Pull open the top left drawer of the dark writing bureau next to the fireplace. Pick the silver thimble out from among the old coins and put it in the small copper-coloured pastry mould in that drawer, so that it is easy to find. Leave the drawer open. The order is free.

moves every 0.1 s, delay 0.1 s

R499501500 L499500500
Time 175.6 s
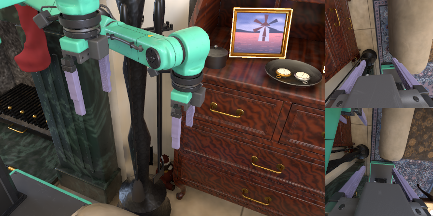C537 R466582367500600500458500409080e412525314 L513615377500600500458500409080e453560422

L500500500500500499500
L504498501500500497500
L512494504501500495500e500497495
L520490507502500491500e499499492
L526487510503500488500e499499493
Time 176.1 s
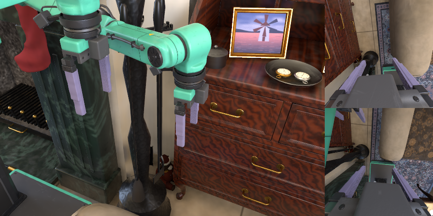C537 R466582367500600500458500409080e413525314 L519613379508600501458504409080e453560421

L532483514504500485500e499499493
L536479519506500483500e498499491
L536476524509500482500e498499490
L534473530512499481500e498501490
L531472534514499482500e497501490
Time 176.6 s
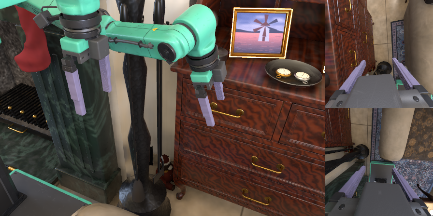C537 R466582367500600500458500409080e413525314 L538600391537592514464529411080e452561417

L526473537516499484500e497500489
L521473539518499486500e496500489
L515475539520499488500e496501489
L510477536521499491500e497500490
L505479531521499494500e497499491
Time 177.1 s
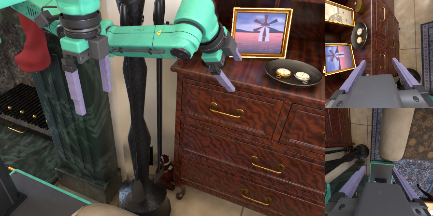C537 R466582367500600500458500409080e413525314 L549586412555572542474563427080e450562412

L502482527520500496500e497500492
L499485522518500497500e497500493
L498488516516500498500e498499494
L498491511513500499500e499498495
L498494507509500500500e500497496
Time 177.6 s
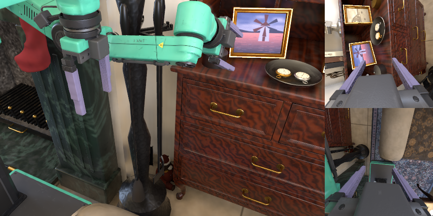C537 R466582367500600500458500409080e413525314 L550578422558553561477583450080e448563409

L498497504505500500500
L498499502
hold
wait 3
L498500500
L497500500
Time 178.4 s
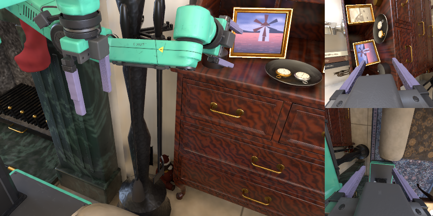C537 R466582367500600500458500409080e413525314 L550578423558551564477585453080e448563408

hold
hold
hold
R498502499 L498502500
R498505500e500504500 L498505500e501502499
R499510500e500509501 L499509500e502507498
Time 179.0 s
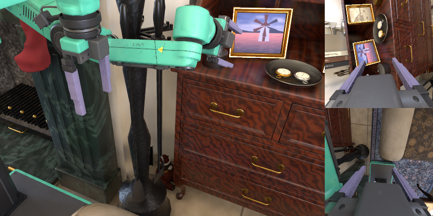C537 R465582367500600500458500409080e412526314 L550578424558551564477585453080e447565408

R499515500e500514501 L499514500e502512499
R499519500e500518501 L499519499e502515499
R499523500e500520500 L499523500e501518499
R499527499e500522500 L498526500e501520500
R499525499e500522500 L498525500e501519500
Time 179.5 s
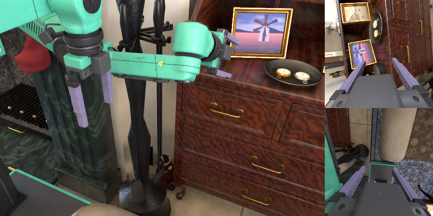C537 R465591367500600500458500409080e413534314 L550587424558551564477585453080e447572408

R499522500e500520500 L499521500e501517499
R499520500e500519501 L499519499e502517499
R499520500e500519501 L498520499e502518500
R499521500e500520501 L498521500e501518500
R499520500e500519500 L499520501e501517499
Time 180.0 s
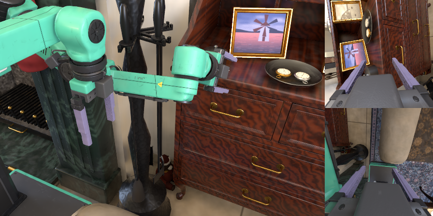C537 R466604367500600500458500409080e413546314 L549599423558551564477585453080e447584408

R499521500e500519500 L499520500e502517499
R499520500e500519500 L499519500e502517499
R499521499e500519500 L499520500e501517499
R499520499e500518500 L499519500e501517499
R499521500e500519500 L498520500e501518500
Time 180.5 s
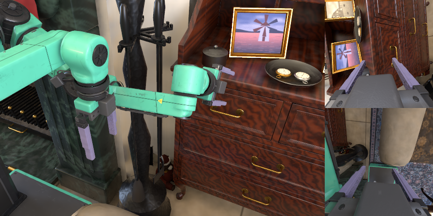C537 R466616367500600500458500409080e413559314 L550612424558551564477585453080e447598408

R499520500e500519501 L498519500e502517500
R499520500e500518501 L499520500e502516499
R499520500e500518500 L499520500e502516499
R499519500e500518500 L499519499e501517499
R499520500e500519500 L499519500e501518499
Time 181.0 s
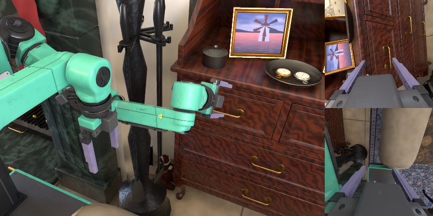C537 R466626367500600500458500409080e413568314 L550622423558551564477585453080e447606408

R499521500e500520500 L499521500e501518499
R499521500e500520500 L499521500e501518500
R499520500e500519500 L499520500e501518500
R499519500e500518500 L498518500e502517499
R499515499e500516500 L498514500e502515499
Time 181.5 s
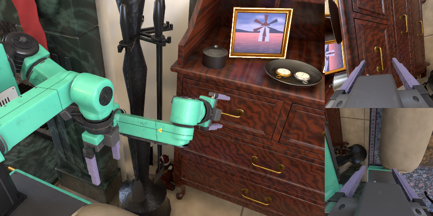C537 R466637367500600500458500409080e413579314 L550633423558551564477585453080e447618408

R499511499e500512500 L499510500e502511499
R499506500e500506501 L499506500e502505499
hold
hold
hold
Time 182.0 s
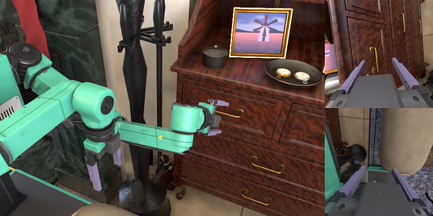C537 R466642367500600500458500409080e413585314 L549638423558551564477585453080e448624408

L499501500
hold
L502501504501500499460
L507503510503501497460
L510505514503501496460
L511507514502501498500
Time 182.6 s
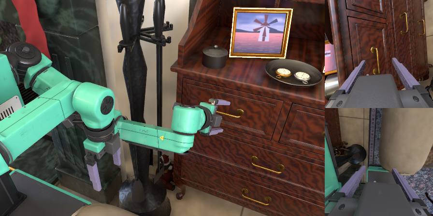C537 R465642367500600500458500409080e413585314 L552638426560547565479587456066e448624409

L511507513501501499480
L510508512
L509507511
L508506509
L505504506
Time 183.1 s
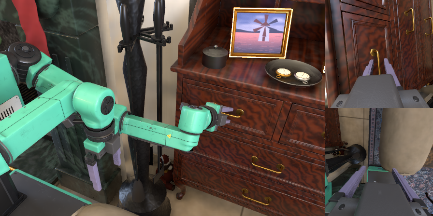C537 R466642367500600500458500409080e413585314 L558643434561546565480588457030e452619413

hold
hold
L499500499500500500470
hold
hold
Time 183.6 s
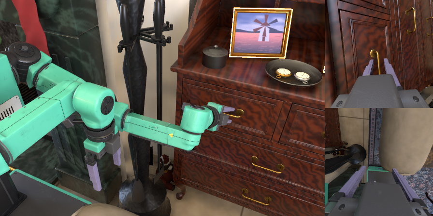C537 R466642367500600500458500409080e413585314 L559643434561546565480588457028e452618413

hold
R498501498 L498501499500501499500
R493500492 L496501492500502499500
R487498485 L492501484500504498500
R481496476 L487500474500507497500
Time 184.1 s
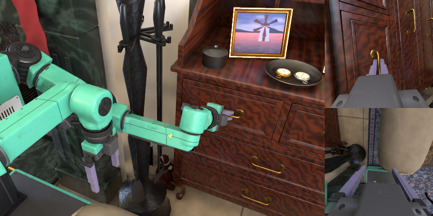C537 R463641364500600500458500409080e411585310 L558643432563544563481588457008e450622413

R476495470 L485500468500509497500
R473494468 L483500462500510496500
R473494467 L482500459501511496500
R476495469 L481500457501512495500
R479496473e476495480 L481500456501513496500
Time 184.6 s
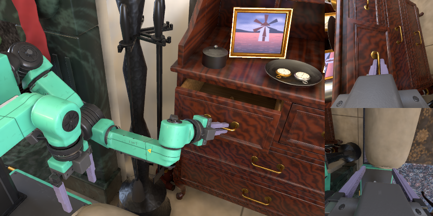C537 R450638347501600500458501409080e397585294 L550643413577538552482590460008e439636411

R483497480 L481500456501513496500
R488498486 L481500455501513496500
R494500493 L481500455501513496500
L481500455501513496500
L481500455501513496500
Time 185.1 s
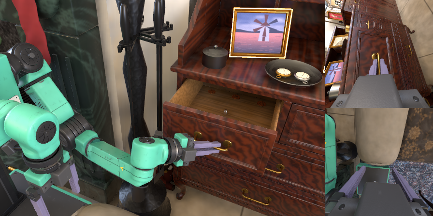C537 R445637341500600500458500409080e391584289 L541642393588530537484592464008e431642410

L481500455501513496500
R499501499 L482500457501513496500
L483500459500513496500
L486500465500511497500
L489500471500509497500
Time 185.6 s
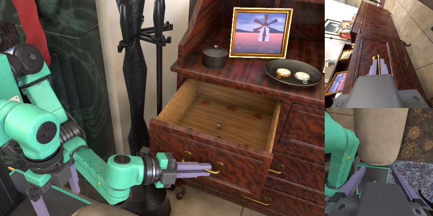C537 R445637341500600500458500409080e391584289 L532642372596522520486593467008e424645409

L491500478500507498500
L494500484500506498500
L497501490
hold
hold
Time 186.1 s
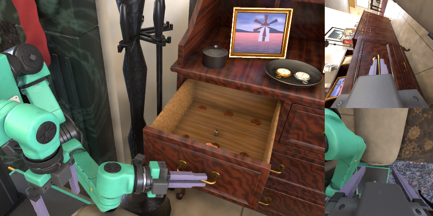C537 R445637341500600500458500409080e391584289 L529642364597519514486594469008e422646408

hold
hold
hold
R499502499
hold
hold
hold
L500501500500500500500
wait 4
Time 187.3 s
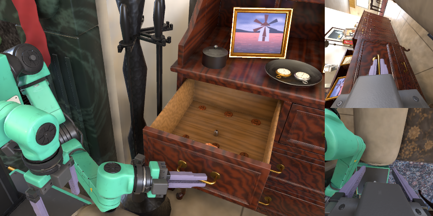C537 R445637340500600500458500409080e391584289 L529642364597519514486594469008e422646408

hold
hold
hold
L500501500500500500516
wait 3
L499499498500501499500
L500496489499507498500
L502492481498509498500
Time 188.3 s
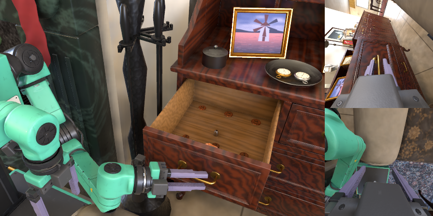C537 R445637340500600500458500409080e391584289 L529642364597518513486594469024e422646408

L509480484495505499500
L516468492493500501510
L520459500491495504500
L522456505490491505500e526468477
L523455507490490505500e530461480
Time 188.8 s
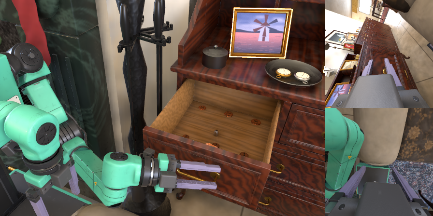C537 R445637340500600500458500409080e391584289 L535628358598520507484590460034e428640402

L523454508490491505500
L521456508490491505500
L519461507491492505500
L514471505493494504500
L508481504496496502500
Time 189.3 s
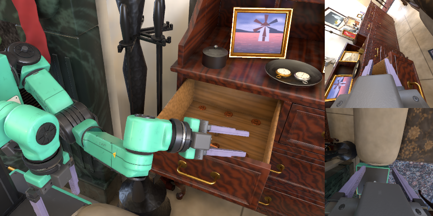C537 R445637340500600500458500409080e391584289 L548604361593531519485580442034e441616392

L503491502
L500498501499500500500
hold
hold
hold
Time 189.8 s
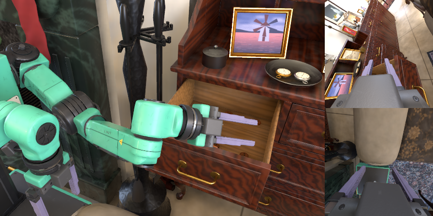C537 R445637340500600500458500409080e391584289 L551599362592534521486577438034e444609391

hold
L500501501
hold
L500501502
hold
L499501501
hold
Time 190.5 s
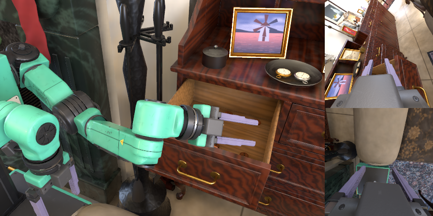C537 R445637340500600500458500409080e391584289 L551599362592534521486577438034e444609391

L499500502
L501501508498498500500
L504502517496496501500
L508503527494493502500e505492502
L510505537491490503500e506490503
L511509544489488504500e507489505
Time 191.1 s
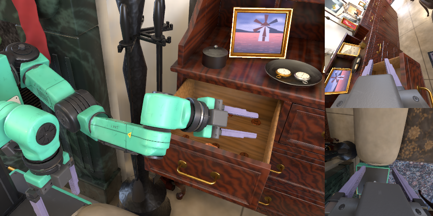C537 R445637340500600500458500409080e391584289 L554600371589538526489572431034e445608392

L510512552487486505500e508489507
L508517556485485506500e509490509
L506522558483483506500e510489510
L502528558483482507500e510488510
L498532554482482508500e510488512
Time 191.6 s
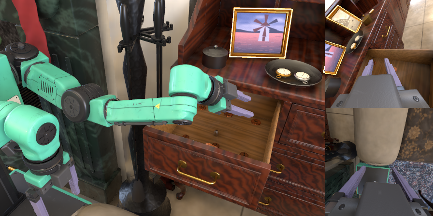C537 R445637341500600500458500409080e391584289 L559610401575556536505549413034e449604396

L494535549482483509500e509489513
L490538542482484509500e508490511
L487539533483484509500e507490511
L486538525484485509500e506491512
L485536518484487508500e506492510
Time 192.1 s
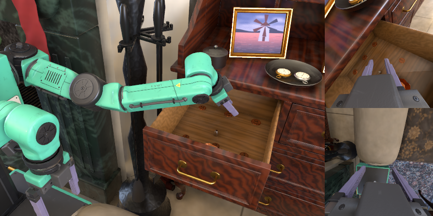C537 R445637341500600500458500409080e391584289 L555630424553579533528520406034e453600402

L485532512486489508500e506493511
L486526507488492507500e505494509
L488522502490494506500e503495507
L491517500492495504500e503497506
L493511500495496503500e502497505
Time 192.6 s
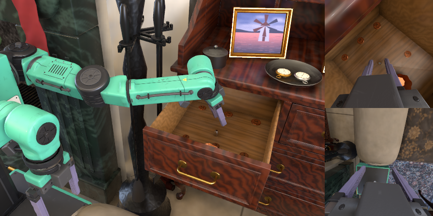C537 R445637341500600500458500409080e391584289 L549645428537591520542502409034e455598406

L495506500497498502500
hold
hold
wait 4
L498500499
hold
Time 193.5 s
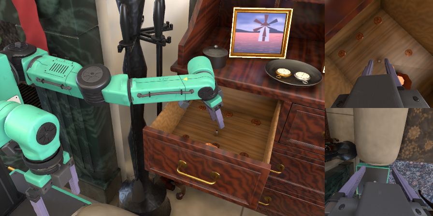C537 R445637341500600500458500409080e391584289 L548647428535592517545500410034e455598407

hold
L499500501
L499502501
L499509500
L499515500
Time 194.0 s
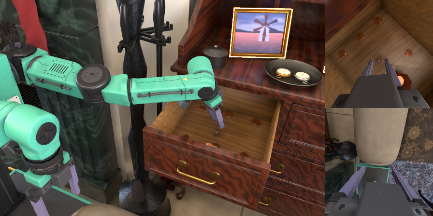C537 R445637341500600500458500409080e391584289 L548648428535592517545500410034e455598407

L499517500
L499517500
L498515500
L499511500
L499507499
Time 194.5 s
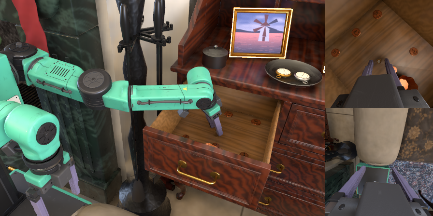C537 R445637341500600500458500409080e391584289 L547656428535592517545500411034e455602407

hold
hold
L499499500500500500496
hold
L499500501500500500496
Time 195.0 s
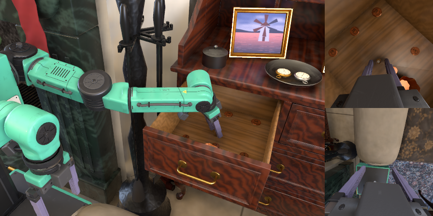C537 R445637341500600500458500409080e391584289 L548658428534592517544500410030e455602408

hold
L499500500500500499496
hold
L498501500500500500496
hold
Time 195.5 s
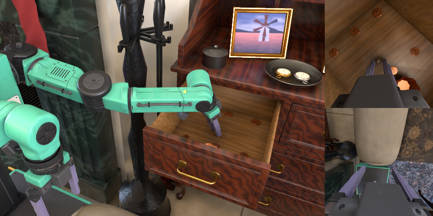C537 R445637341500600500458500409080e391584289 L548658428535592517545500410023e455603407

L499500500500500500496
hold
L499500500500500500496
hold
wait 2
L499491500
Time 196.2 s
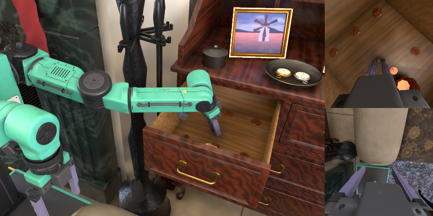C537 R445637341500600500458500409080e391584289 L547658428535592517545500410016e455603408

L498481498
L493476490500502501500
L488476480499505503500
L483482469499507504500
L481491463498509505500
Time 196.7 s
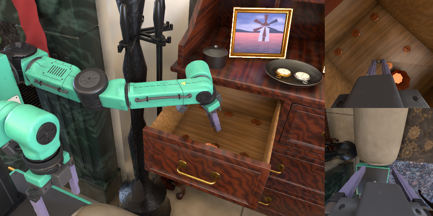C537 R445637341500600500458500409080e391584289 L544647422533593514540500408016e452598401

L483500463498510506500
L486506467499509506500
L490507475499507504500
L493505484499504503500
L496502493499502501500
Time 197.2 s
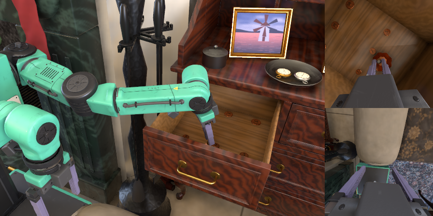C537 R445637340500600500458500409080e391584289 L537648404527596508525501403016e449598396

L498501498
L499501500
hold
L499501501
L499506501e502497501
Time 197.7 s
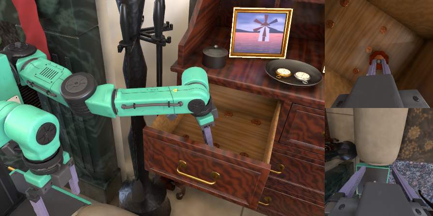C537 R445637341500600500458500409080e391584289 L537648403526596507524500403016e449598395

L499511500
L499512499500500500500
L499513500
L499513501
L499511500500500500510
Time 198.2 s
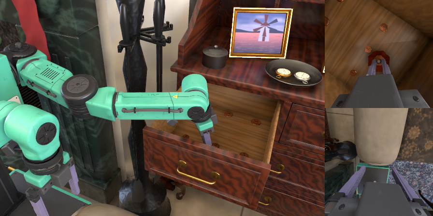C537 R445637340500600500458500409080e391584289 L537654403526596507524500403016e449600395

L499506500500500500504
hold
hold
hold
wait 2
L499491500
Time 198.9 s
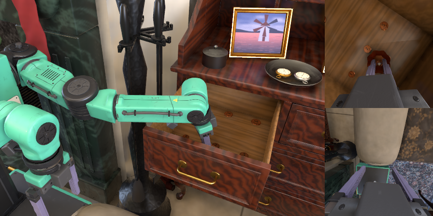C537 R445637341500600500458500409080e391584289 L537656403526596507524500403020e449600396

L499480499
L497472497
L495468494499499500500
L493461490
L491457488499499500531
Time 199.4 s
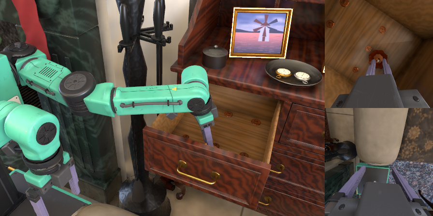C537 R445637341500600500458500409080e391584289 L536644401526596506525500403020e449595394

L491455487499499500500
L491455487499499501500
L492458489498499501500
L493463491
L494473493
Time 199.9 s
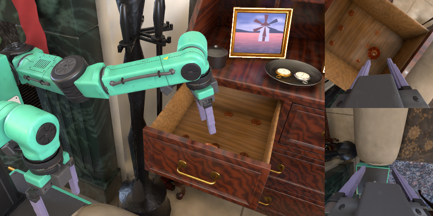C537 R445637340500600500458500409080e391584289 L532618394526597505527498404051e448582395

L495483495499499500500
L497492497
hold
hold
hold
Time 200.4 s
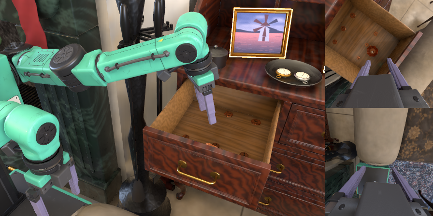C537 R445637340500600500458500409080e391584289 L531611392525597504528497404051e448579396

hold
hold
L498502501
hold
hold
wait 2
